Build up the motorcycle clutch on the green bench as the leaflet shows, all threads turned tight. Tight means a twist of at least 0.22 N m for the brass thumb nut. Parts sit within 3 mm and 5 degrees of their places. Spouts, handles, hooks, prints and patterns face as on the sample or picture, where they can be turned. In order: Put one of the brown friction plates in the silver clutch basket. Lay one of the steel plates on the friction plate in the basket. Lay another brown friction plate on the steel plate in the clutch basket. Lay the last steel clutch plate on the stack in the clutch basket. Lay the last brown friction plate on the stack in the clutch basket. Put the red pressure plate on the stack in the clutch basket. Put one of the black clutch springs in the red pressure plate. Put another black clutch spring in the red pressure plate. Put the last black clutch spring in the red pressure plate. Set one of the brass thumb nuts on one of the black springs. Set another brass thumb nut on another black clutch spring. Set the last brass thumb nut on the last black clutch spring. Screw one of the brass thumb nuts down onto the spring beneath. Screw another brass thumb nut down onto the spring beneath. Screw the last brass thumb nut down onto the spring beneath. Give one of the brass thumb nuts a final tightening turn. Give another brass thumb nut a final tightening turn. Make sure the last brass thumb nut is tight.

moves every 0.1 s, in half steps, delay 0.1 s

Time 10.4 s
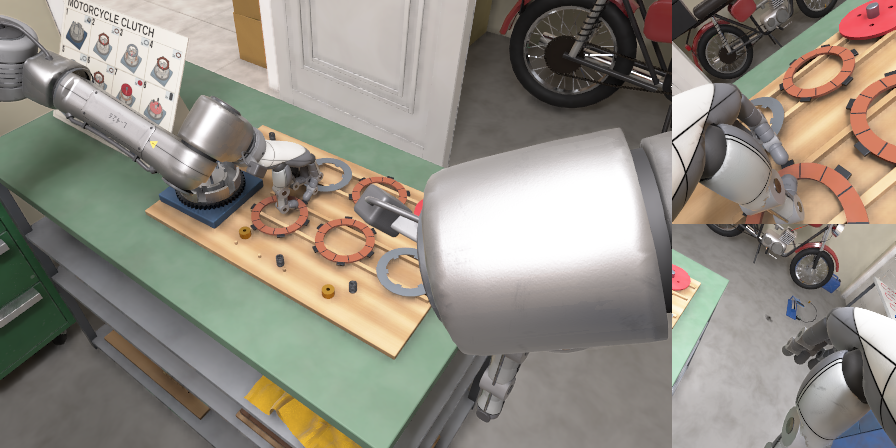C545 R537589304500600500576500565104t509490633i525612635m507613635r489613631e519551201 L481660422511599493428503431004t517464622i519435623m507453573r489456566e371593430

L498484500
L498466500
L496450500502502498500
L484440504502506496500
L464434513504510494500e456454505
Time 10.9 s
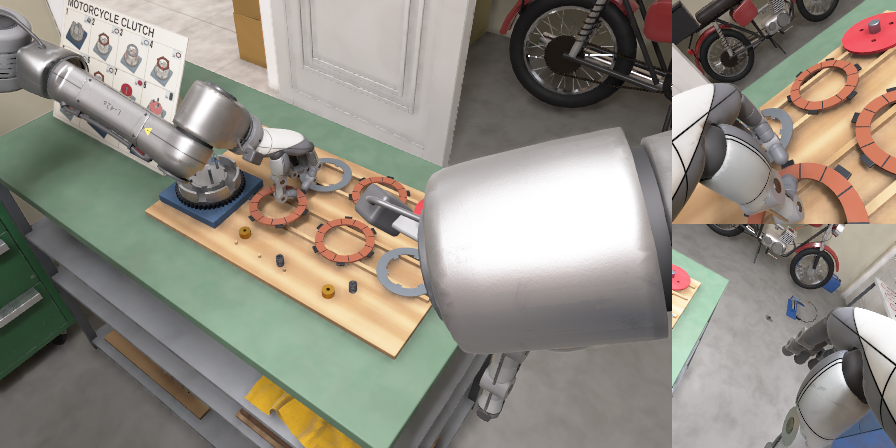C545 R537589304500600500576500565104t509490633i525612635m507613635r489613631e519551201 L479650423513599494427505432004t517464622i519435623m507452573r489456565e368587431

L444434523506512494500e428448505
Re502502504 L427442531506514492500e410452498
L421456532504514492500t500495498m500500501e404462490
L423458533506512492500e408458486
L429472529504512492500
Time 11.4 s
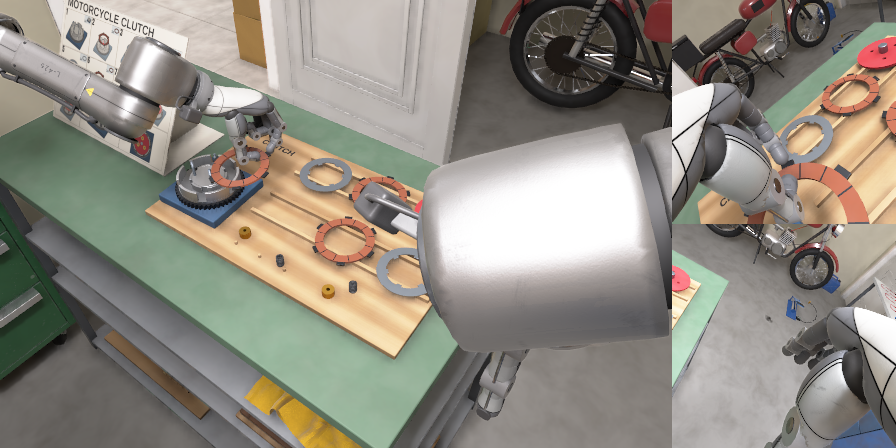C545 R536589304500600500576500565104t509490633i525612635m507613635r489613631e518551201 L462636431519598498420514442004t517464622i519435623m507452574r489456565e344575430

L439476527502510492500
L448486523502508494500
L456494519502508496500
L468504513502506498500
L484514506
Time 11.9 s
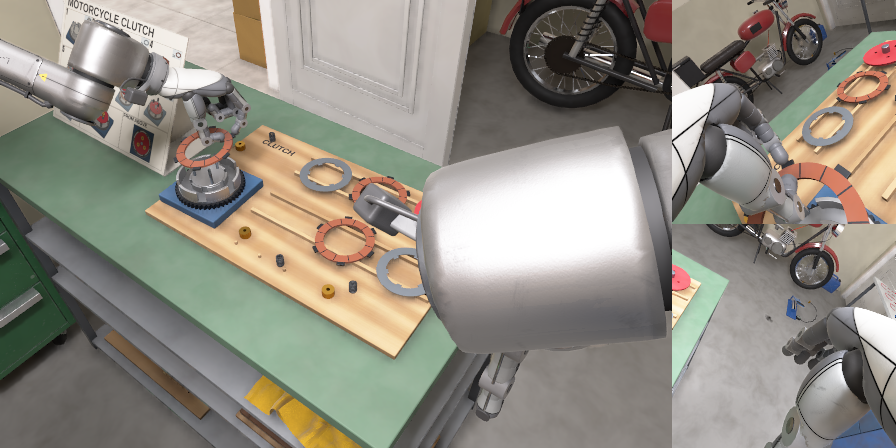C545 R536589304500600500576500565104t509490633i525612635m507613635r489613631e519550201 L449634437524597499416520449004t517464622i519435623m507452574r489456565e329570425

L496516500
hold
hold
hold
hold
hold
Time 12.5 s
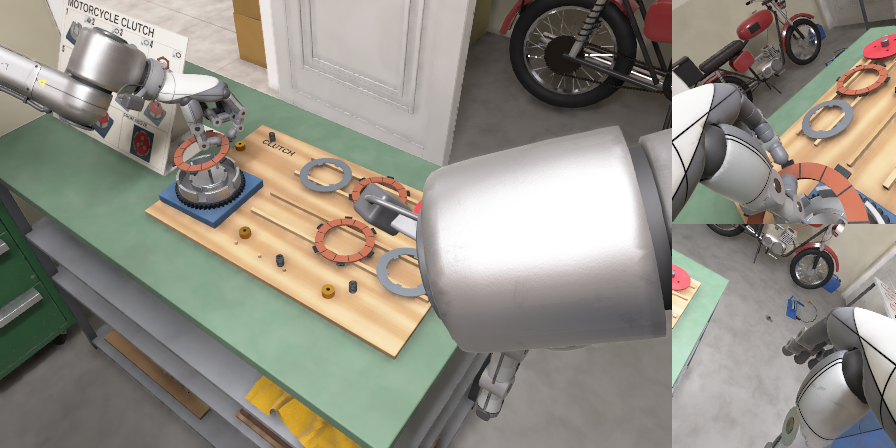C545 R536589304500600500576500565104t509490633i525612635m507613635r489613631e519550201 L449636437524597499416520449004t517464622i519435623m507452574r489456565e329571425

L500508498502496498500
L500518498502494498500
L498526498502494500500
L498530498502496500500
L500528498
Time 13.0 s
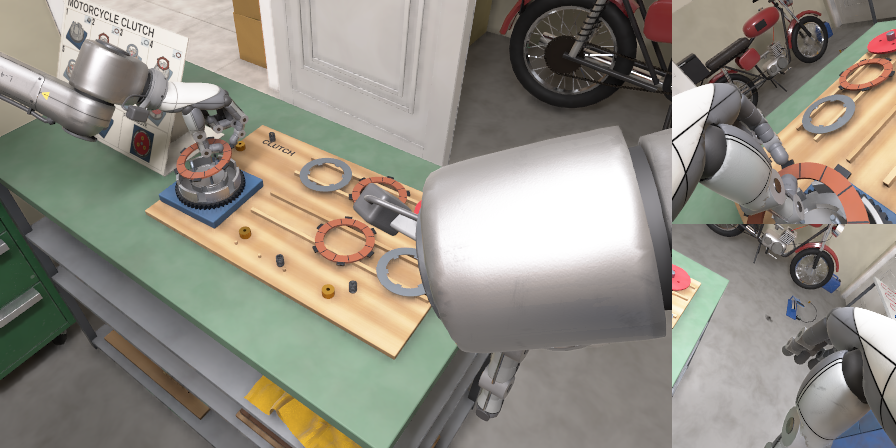C545 R536589304500600500576500565104t509490633i525612635m507613635r489613631e519550201 L449641437524597501419521446004t517464622i519435623m507452574r489456565e329576426

L500520500
L498510498
hold
L498498498
hold
hold
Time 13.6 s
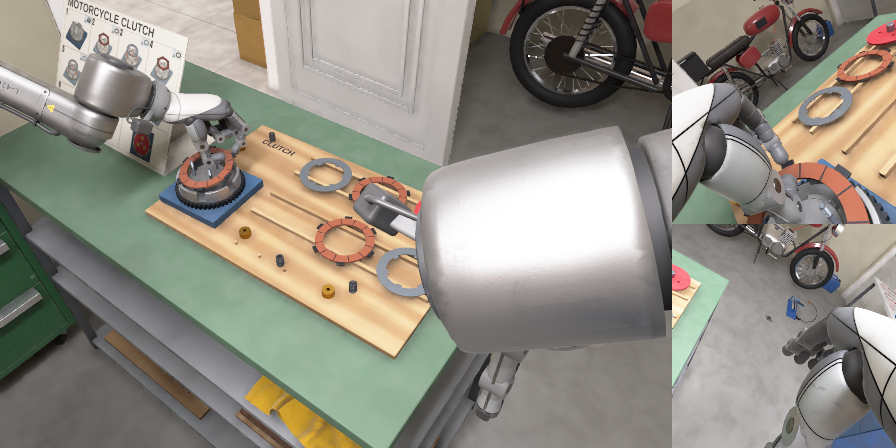C545 R536589304500600500576500565104t509490633i525612635m507613635r489613631e519550201 L449644437525597501419521446004t517464622i519435623m507452574r489456565e330578426

L498500500502498500500
L498502500504498500500
L498504498
L498506498
L500506500
L500506498500502500500
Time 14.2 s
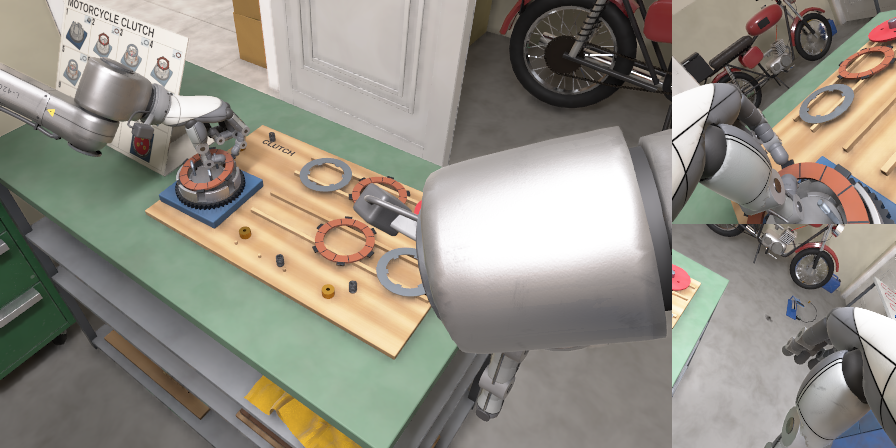C545 R536589304500600500576500565104t509490633i525612635m507613635r489613631e519550201 L449646437524597503419522445004t517464622i519435623m507452574r489456565e330580426

L498506498
L498504500
L498504500500498500500
L498506500
L498506498
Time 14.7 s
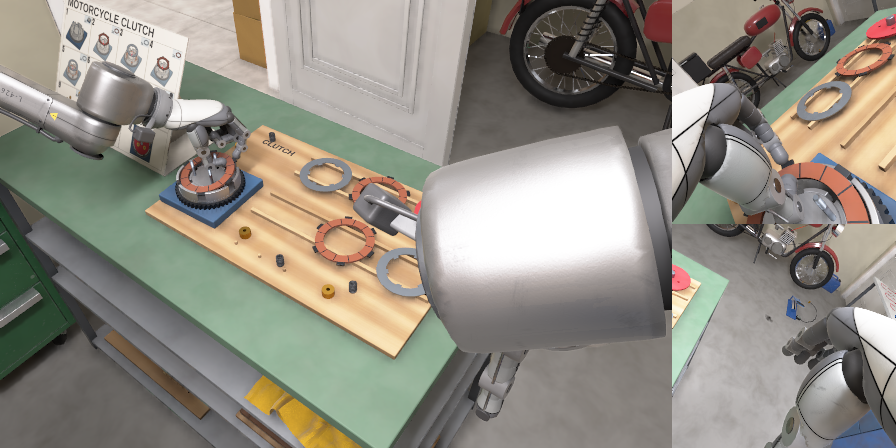C545 R536589304500600500576500565104t509490633i525612635m507613635r489613631e519550201 L449648437524597503419522446004t517464622i519435623m507452574r489456565e330581426

L498504498
L498504498
L500504500
hold
L498500498
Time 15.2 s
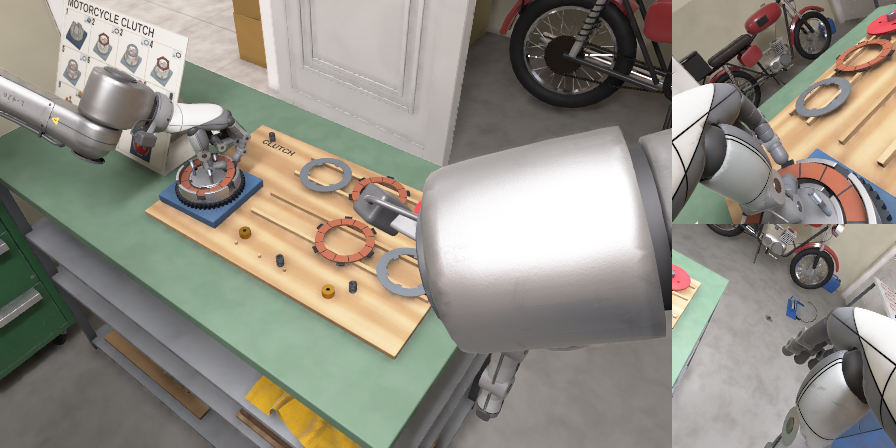C545 R536589304500600500576500565104t509490633i525612635m507613635r489613631e519550201 L449649437524597503419522445004t517464622i519435623m507452574r489456565e330582426

hold
hold
Lt500496499i500502500
Lt500499500i500501500
Lt500501500i500499500
